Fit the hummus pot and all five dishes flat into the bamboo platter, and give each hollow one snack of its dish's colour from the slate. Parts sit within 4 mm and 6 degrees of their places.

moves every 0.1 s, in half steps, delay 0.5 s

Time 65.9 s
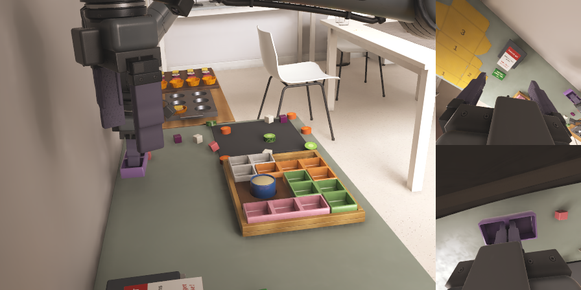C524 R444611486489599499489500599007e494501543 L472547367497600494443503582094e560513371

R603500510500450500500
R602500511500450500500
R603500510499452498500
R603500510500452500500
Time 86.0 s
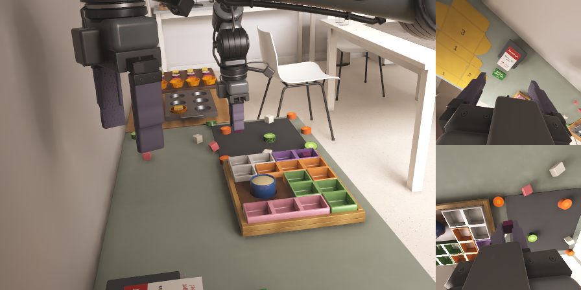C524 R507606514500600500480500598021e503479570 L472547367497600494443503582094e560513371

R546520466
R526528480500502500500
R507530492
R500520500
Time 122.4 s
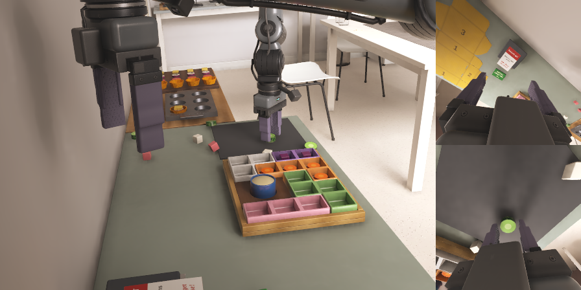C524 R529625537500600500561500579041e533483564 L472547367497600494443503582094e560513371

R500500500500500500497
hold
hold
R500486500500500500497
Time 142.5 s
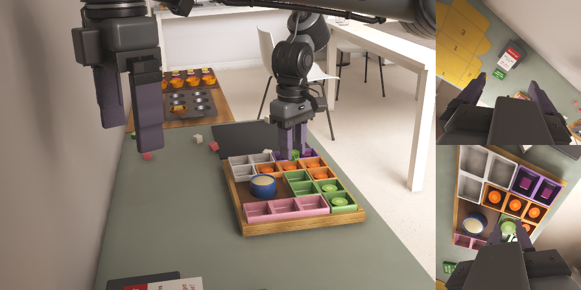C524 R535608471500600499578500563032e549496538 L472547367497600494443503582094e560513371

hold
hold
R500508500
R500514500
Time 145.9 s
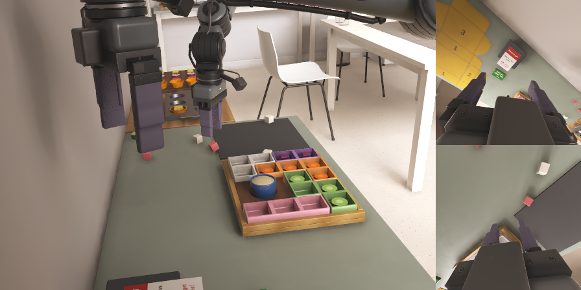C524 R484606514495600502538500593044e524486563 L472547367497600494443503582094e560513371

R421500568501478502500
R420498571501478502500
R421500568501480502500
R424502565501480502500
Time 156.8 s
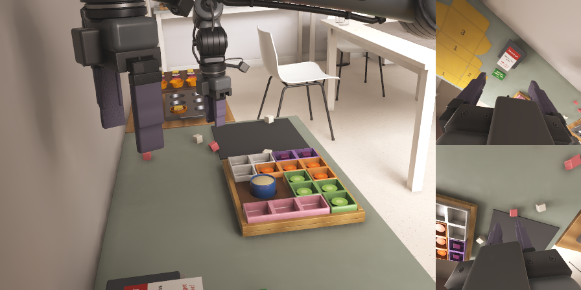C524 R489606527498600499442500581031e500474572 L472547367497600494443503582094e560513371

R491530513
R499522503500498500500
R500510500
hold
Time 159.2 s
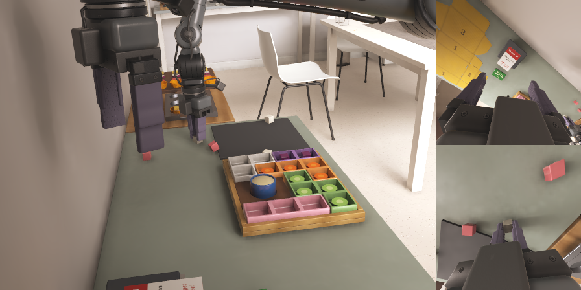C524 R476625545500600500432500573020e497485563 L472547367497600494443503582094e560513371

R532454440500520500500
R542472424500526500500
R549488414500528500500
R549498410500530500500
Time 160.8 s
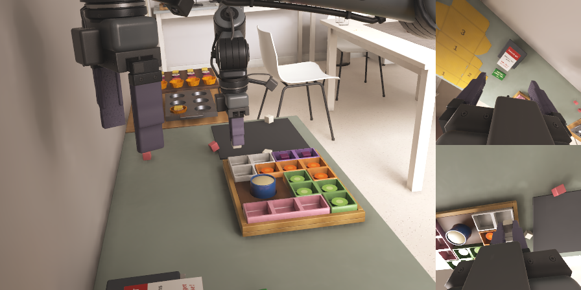C524 R506609493500600500487500599020e514492558 L472547367497600494443503582094e560513371

hold
hold
R502508499
R502518499
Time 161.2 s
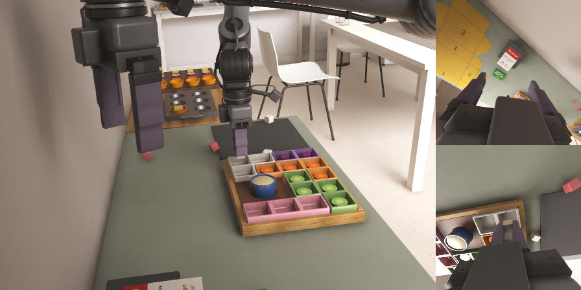C524 R506614492500600500487500599020e515494555 L472547367497600494443503582094e560513371

R500524500
R498526501
R498524501
R499518498500500500504
R500510500
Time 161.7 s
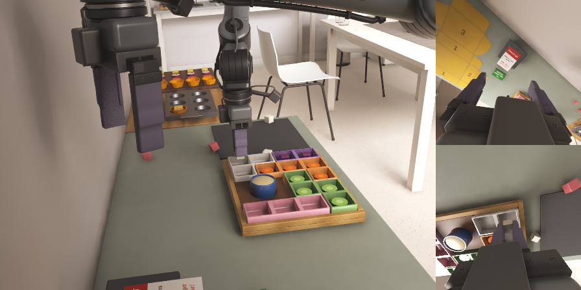C524 R506615492500600500487500599020e515495555 L472547367497600494443503582094e560513371

hold
hold
hold
hold
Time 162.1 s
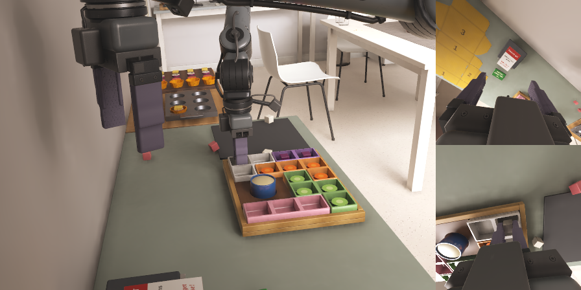C524 R506621492500600500487500599020e515498551 L472547367497600494443503582094e560513371

hold
hold
R500486500
R503472501
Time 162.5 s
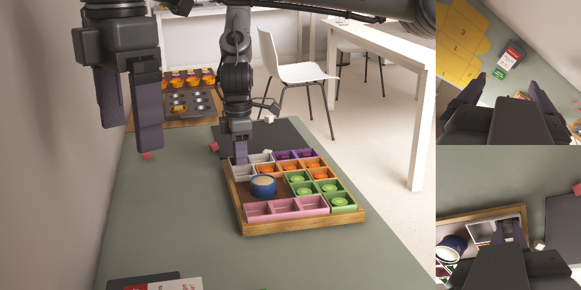C524 R506621492500600500487500599024e515498551 L472547367497600494443503582094e560513371

R505452506500494500500
R507438510500486500507
R520446524500468500500e471462544
R534464535500450500500
R539482542500442500500
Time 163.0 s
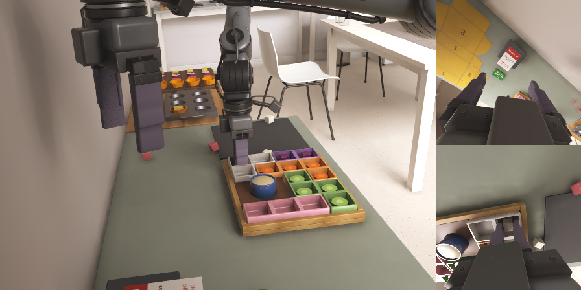C524 R506619492500600500487500599024e515497552 L472547367497600494443503582094e560513371

R539494544500438500500
R539500544500438500500
R539502542500440500500
R538510540500444500500
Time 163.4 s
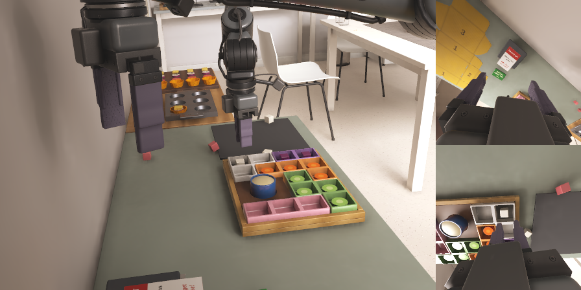C524 R509608496500600500469500595024e512491560 L472547367497600494443503582094e560513371

R534518535500450500500
R521528521500468500500
R509532509500488500500
R503524501500496500500
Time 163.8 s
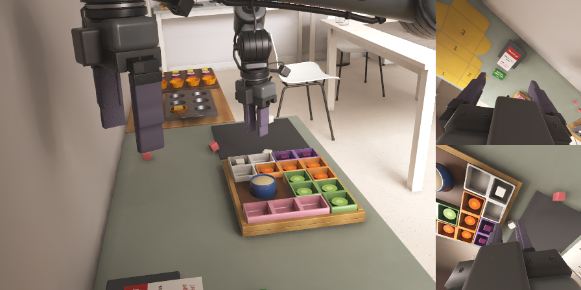C524 R519606506500600500425500567031e505484566 L472547367497600494443503582094e560513371

R500512500
hold
hold
hold
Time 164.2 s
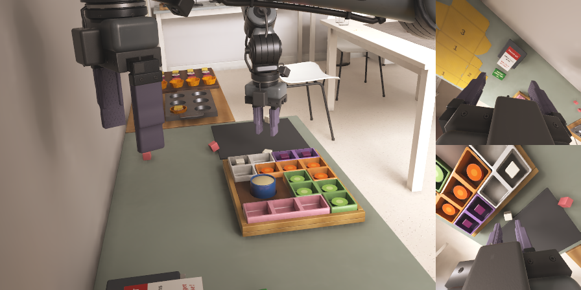C524 R524612512500600500411500546031e505486564 L472547367497600494443503582094e560513371

R500512500
R500526500
R502538499
R501544502500500500497
R500538500
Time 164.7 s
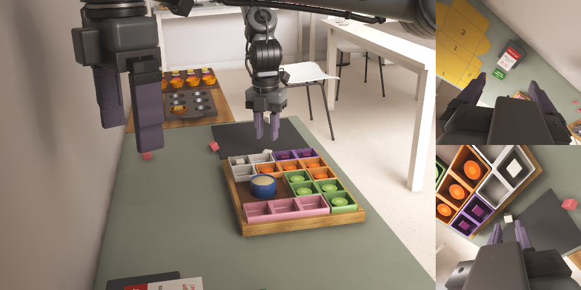C524 R524614512500600500411500545031e506487563 L472547367497600494443503582094e560513371

R500528500
R501516502
R500504500500500500497
hold
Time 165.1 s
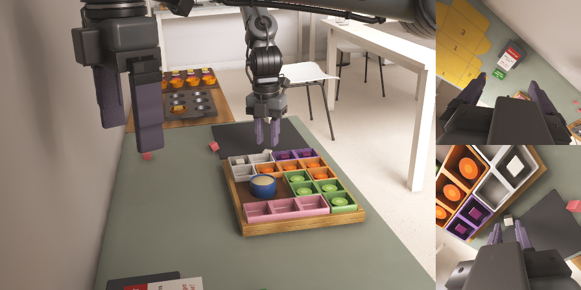C524 R524620512500600500411500545031e508491559 L472547367497600494443503582094e560513371

R498500501500500500497
hold
R501500502500500500497
hold
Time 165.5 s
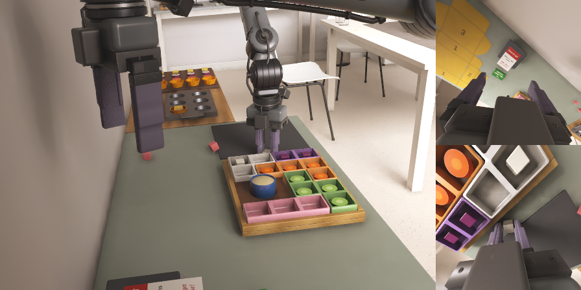C524 R524625512500600500411500545028e509493557 L472547367497600494443503582094e560513371

R500498500
R500488500
R500474500e487486515
R499456498500502500500
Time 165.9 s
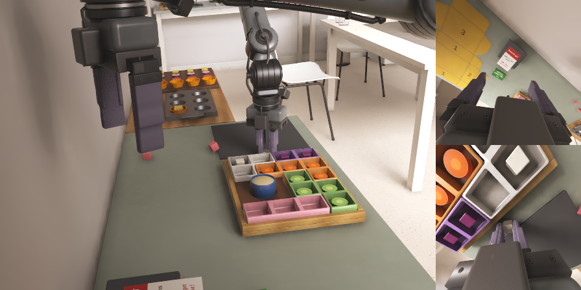C524 R524625512500600500411500545022e509493557 L472547367497600494443503582094e560513371

R497442493500506500500
R492436482500516500500
R483440466500528500500
R472460447500542500500
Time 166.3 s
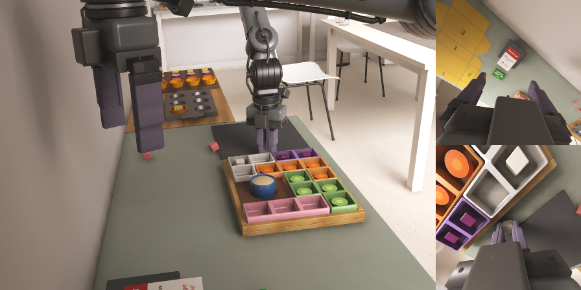C524 R524623512500600500411500545020e507492559 L472547367497600494443503582094e560513371

R469480435500552500500
R467492427500556500500
R465498428500558500500
R464502431500558500500
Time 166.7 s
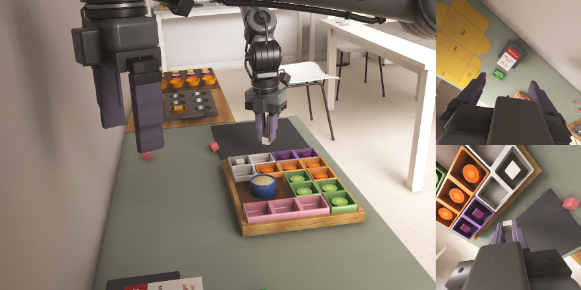C524 R523612510500600500414500551020e506486564 L472547367497600494443503582094e560513371

R465504432500558500500
R470512439500550500500e530536454
R477522449501540502500
R483528472499524503500
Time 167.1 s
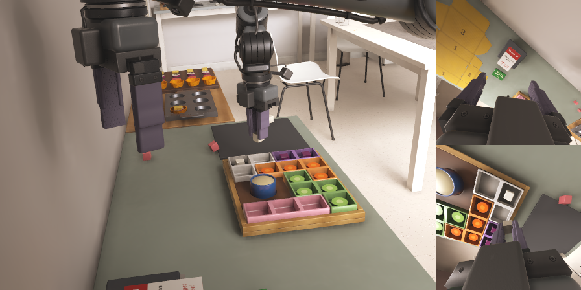C524 R516606497500600500438500579020e509489562 L472547367497600494443503582094e560513371

R496530491
R498522501500500500500
R499510498
hold
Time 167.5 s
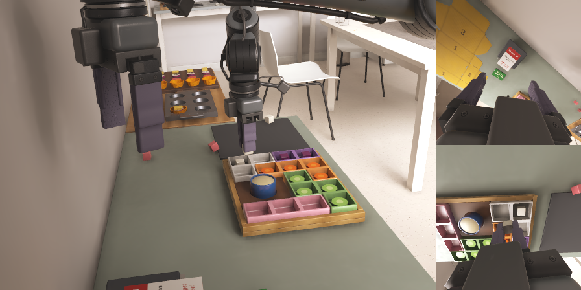C524 R509608482500600500476500597020e517497553 L472547367497600494443503582094e560513371

R501500502
hold
hold
R500508500
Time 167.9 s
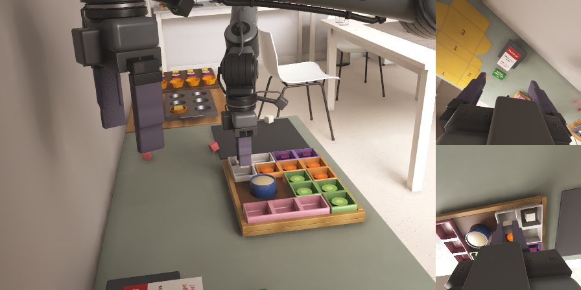C524 R507613478500600500487500599020e519500547 L472547367497600494443503582094e560513371

R500518500
R500524500
R500526500
R500524500
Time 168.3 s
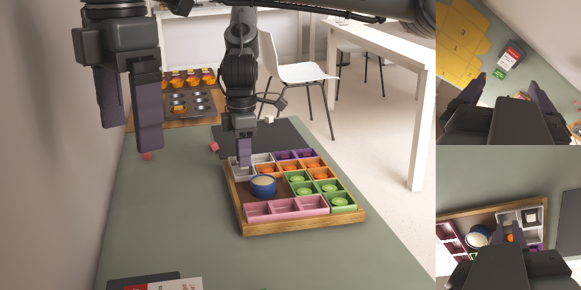C524 R507614478500600500487500599020e519501547 L472547367497600494443503582094e560513371

R499518498500500500504
R500510500
hold
hold
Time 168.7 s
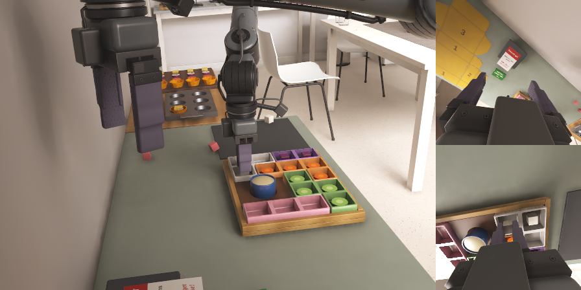C524 R507618478500600500487500599020e519502545 L472547367497600494443503582094e560513371

hold
hold
hold
hold
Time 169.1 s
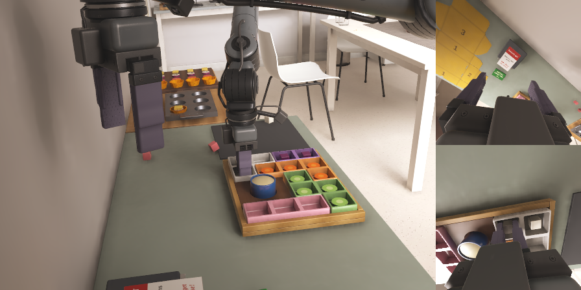C524 R507621478500600500487500599020e519503542 L472547367497600494443503582094e560513371

R500488500
R501472502
R503456512500498500500
R505444522500496500507
R512448547500492500500e490460560
R516462570500488500500e483452565
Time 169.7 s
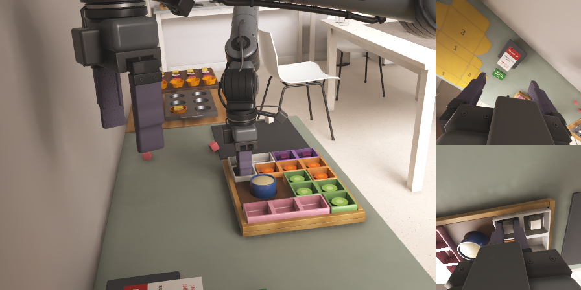C524 R507621478500600500487500599024e519503543 L472547367497600494443503582094e560513371

R521478585500486500500e481448561
R524492592500484500500
R527498598500484500500
R525500599500484500500
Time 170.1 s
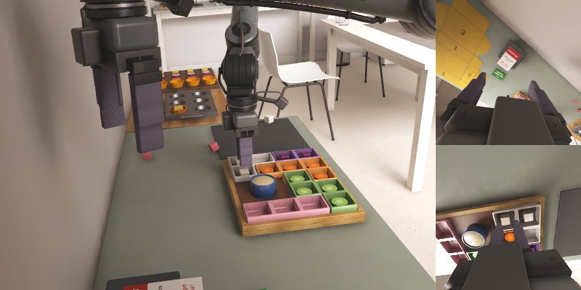C524 R508612480500600500485500599024e519499549 L472547367497600494443503582094e560513371

R525500599500482500500
R525500599500482500500
R526500600500484500500
R525500599500484500500
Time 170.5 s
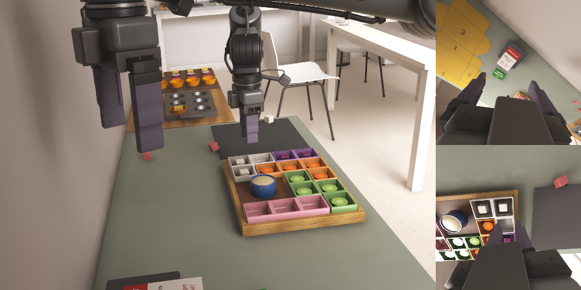C524 R512606498500600500475500597031e515488563 L472547367497600494443503582094e560513371

R527500600500484500500
R527500598500484500500
R525500599500482500500
R525500599502482499500
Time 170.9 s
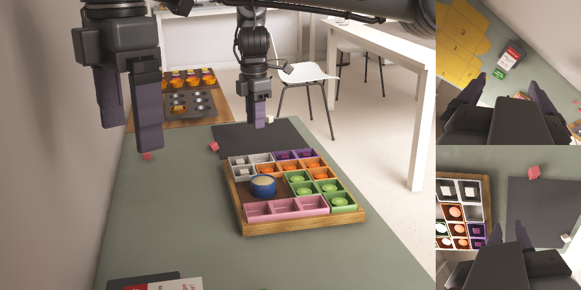C524 R518606520500600500462500593031e511477572 L472547367497600494443503582094e560513371

R524502592502484499500
R523506586500486500500
R521510576500488500500
R515516563500490500500
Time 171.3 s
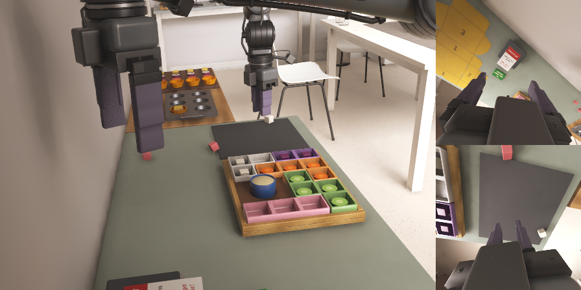C524 R524606545500600500449500586031e509467577 L472547367497600494443503582094e560513371

R508526538500494500500
R505530515
R503522503500498500500
R501512502
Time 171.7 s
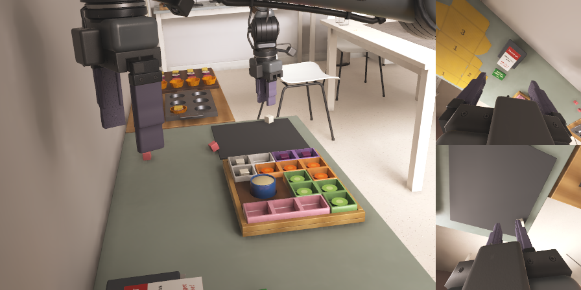C524 R530607566500600500439500579031e510465578 L472547367497600494443503582094e560513371

hold
hold
hold
hold
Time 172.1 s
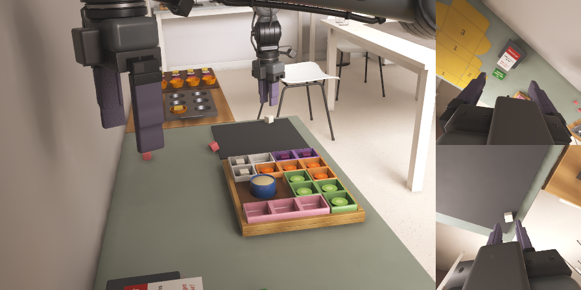C524 R531612573500600500436500577031e513469576 L472547367497600494443503582094e560513371

R500510500
R500522500
R499532498500502500500
R500540500502502499497
R500536500
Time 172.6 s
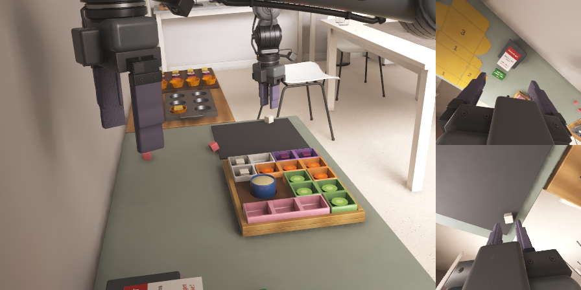C524 R531614573500600500436500577031e513470575 L472547367497600494443503582094e560513371

R499524498500500500500
R500512500500500500496
hold
R500500500500500500497
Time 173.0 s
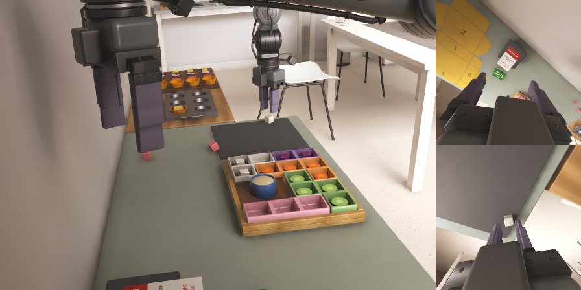C524 R531619573500600500436500577031e516476572 L472547367497600494443503582094e560513371

hold
R500500500500500500497
hold
R500500500500500500497
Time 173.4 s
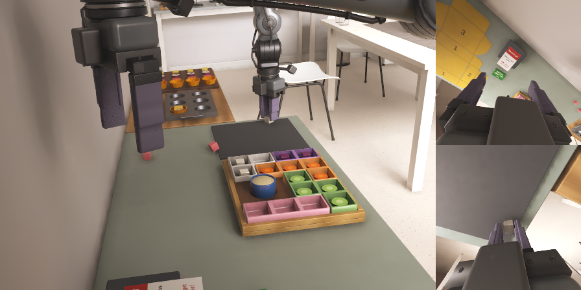C524 R531624573500600500436500577027e517479569 L472547367497600494443503582094e560513371

hold
hold
R500488500e488490508
R500474500
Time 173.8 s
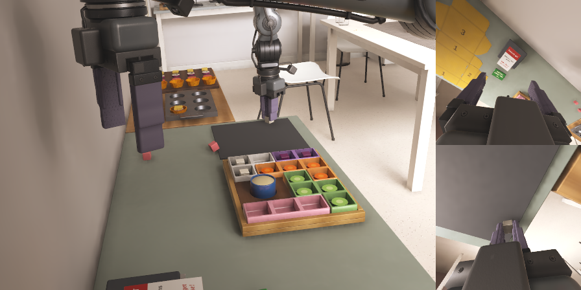C524 R531624573500600500436500577020e517479569 L472547367497600494443503582094e560513371

R497454499
R500440489500502500500
R494442468500508500500
R490452443500512500500
R487468422500514500500
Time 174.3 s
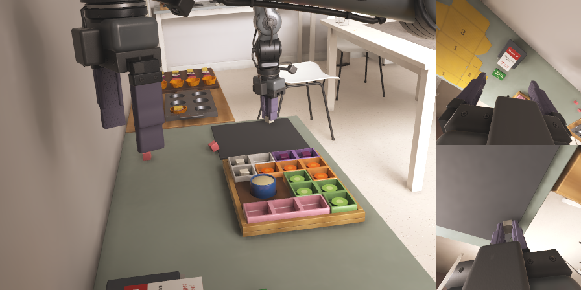C524 R531623572500600500436500577020e516479570 L472547367497600494443503582094e560513371

R487482412500518500500
R488494405498520501500
R486500401498520501500
R485500399500520500500
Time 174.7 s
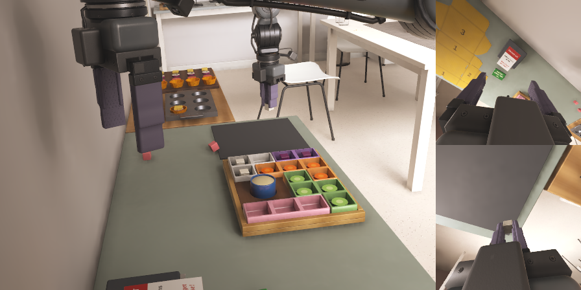C524 R531611569500600500439500579020e511468576 L472547367497600494443503582094e560513371

R483500398500520500500
R485500399500520500500e511536480
R484500402500520500500
R484500402500520500500
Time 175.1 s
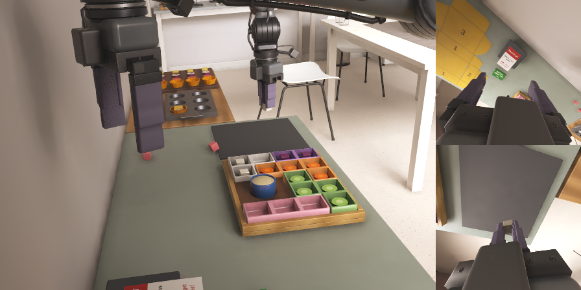C524 R528606551500600500450500586020e510467577 L472547367497600494443503582094e560513371

R485502404500520500500
R487504407498518501500
R486506414498518501500
R489512426500516500500
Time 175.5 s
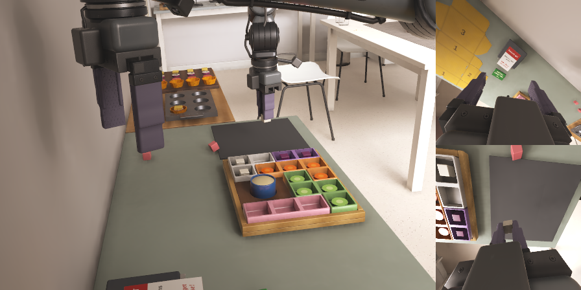C524 R524606525500600500465500594020e514476572 L472547367497600494443503582094e560513371

R491518441500512500500
R496526467
R498530490500502500500
R500522500
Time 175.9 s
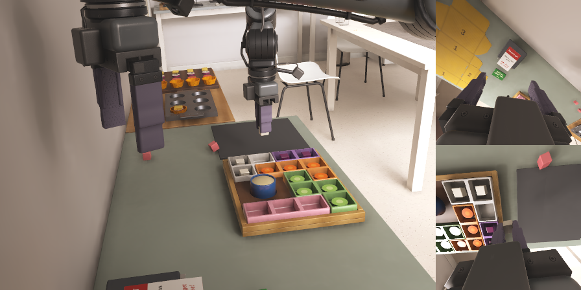C524 R521607504500600500480500598020e519486564 L472547367497600494443503582094e560513371

R500510500
hold
hold
R498508501
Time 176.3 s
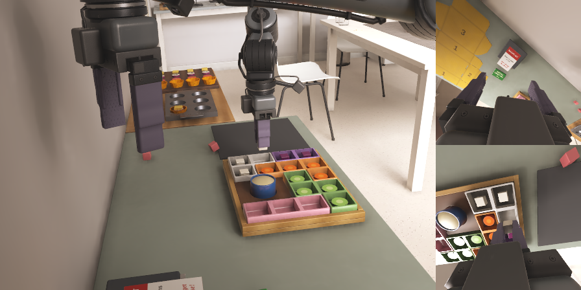C524 R519611494500600500487500599020e522492558 L472547367497600494443503582094e560513371

R498518501
R500524500e494510487
R502526499
R500524500
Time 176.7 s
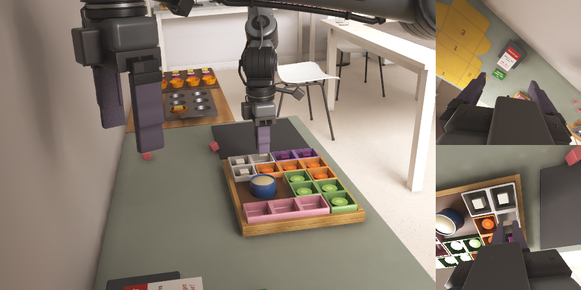C524 R519614494500600500487500599020e523493556 L472547367497600494443503582094e560513371

R500518500500500500504
R500510500
hold
hold
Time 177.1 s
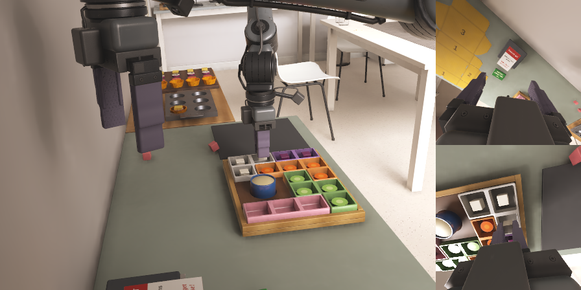C524 R519618494500600500487500599020e522495553 L472547367497600494443503582094e560513371

hold
hold
hold
hold
